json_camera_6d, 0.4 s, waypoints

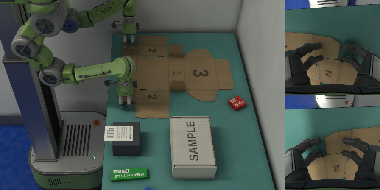R -74 14 1813, 0 50 86, 2 -86 50, 48, tips 18 -32 130, 18 32 131, -18 32 131, -18 -32 131. L -66 -247 2053, -1 81 58, 2 -58 81, 47, tips 18 32 130, 18 -32 130, -18 -32 130, -18 32 130. Base. Camera 1355, 0 -68 -74
{"right": {"position": [-0.074, 0.014, 1.813], "rotation": [-1.000, -0.019, 0.013, 0.023, -0.863, 0.504], "gripper": 0.048, "thumb": [0.018, -0.032, 0.130], "index": [0.018, 0.032, 0.131], "middle": [-0.018, 0.032, 0.131], "ring": [-0.018, -0.032, 0.131]}, "left": {"position": [-0.066, -0.247, 2.053], "rotation": [-1.000, -0.019, 0.011, 0.020, -0.579, 0.815], "gripper": 0.047, "thumb": [0.018, 0.032, 0.130], "index": [0.018, -0.032, 0.130], "middle": [-0.018, -0.032, 0.130], "ring": [-0.018, 0.032, 0.130]}, "base": [0.000, 0.000, 0.000]}

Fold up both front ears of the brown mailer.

{"right": {"position": [-0.075, 0.016, 1.822], "rotation": [-1.000, -0.019, 0.015, 0.024, -0.863, 0.505], "gripper": 0.048, "thumb": [0.018, -0.032, 0.130], "index": [0.018, 0.031, 0.130], "middle": [-0.018, 0.031, 0.130], "ring": [-0.018, -0.032, 0.130]}, "left": {"position": [-0.068, -0.237, 2.056], "rotation": [-1.000, -0.018, 0.012, 0.020, -0.579, 0.815], "gripper": 0.048, "thumb": [0.018, 0.032, 0.130], "index": [0.018, -0.031, 0.130], "middle": [-0.018, -0.031, 0.130], "ring": [-0.018, 0.033, 0.130]}, "base": [0.000, 0.000, 0.000]}
